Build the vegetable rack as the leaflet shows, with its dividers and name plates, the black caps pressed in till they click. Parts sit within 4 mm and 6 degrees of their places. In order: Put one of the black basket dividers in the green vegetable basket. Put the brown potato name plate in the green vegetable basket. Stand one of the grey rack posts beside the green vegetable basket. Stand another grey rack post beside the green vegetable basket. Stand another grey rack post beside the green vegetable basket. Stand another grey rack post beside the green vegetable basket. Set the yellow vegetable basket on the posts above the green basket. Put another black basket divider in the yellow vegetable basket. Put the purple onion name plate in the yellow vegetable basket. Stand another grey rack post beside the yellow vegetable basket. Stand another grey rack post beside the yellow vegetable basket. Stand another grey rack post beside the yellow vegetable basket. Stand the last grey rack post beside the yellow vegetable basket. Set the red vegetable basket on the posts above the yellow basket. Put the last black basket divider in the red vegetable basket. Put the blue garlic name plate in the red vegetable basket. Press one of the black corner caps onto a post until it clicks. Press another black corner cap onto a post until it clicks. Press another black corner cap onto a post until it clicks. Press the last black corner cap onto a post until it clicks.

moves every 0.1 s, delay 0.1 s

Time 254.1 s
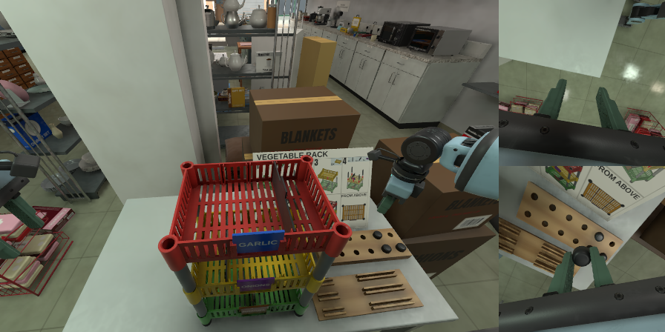C540 R597614340500600500563500577025e636547273 L407577295500600500509500400045e363527231 E493540

R462461496
R463460496
R463460495
R463460495
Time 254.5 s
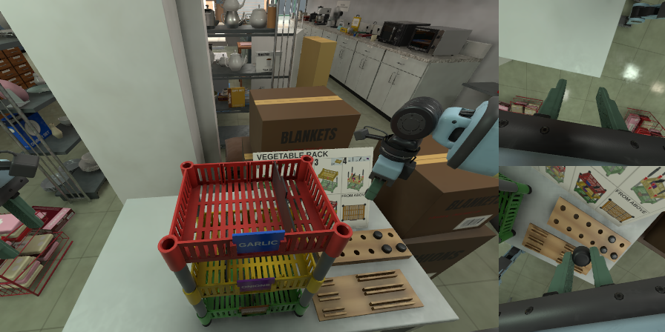C540 R581596338500600500564500577025e633541278 L407576294500600500509500400045e363527231 E493540

R462460495
R462461496e481480517
R462461496
R463460495
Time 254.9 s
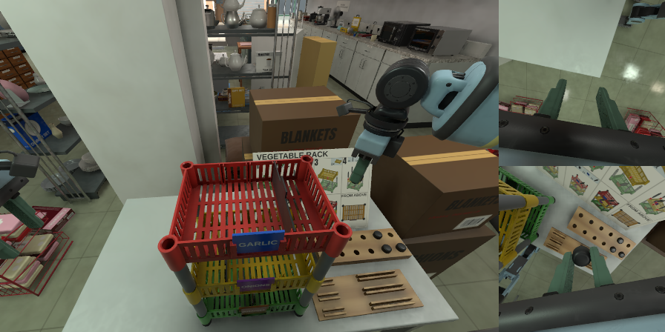C540 R565579336500600500564500577025e625534286 L407577294500600500509500400045e363527231 E493540

R463461495
R463461496
R465463496e474477512
R466468496
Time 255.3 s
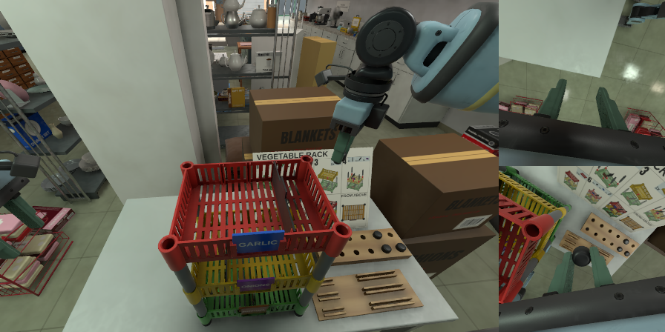C540 R547561334500600500564500577025e612523294 L407577295500600500509500400045e363527231 E493540

R467477495
R468488496
R477502498500501500500
R487511499
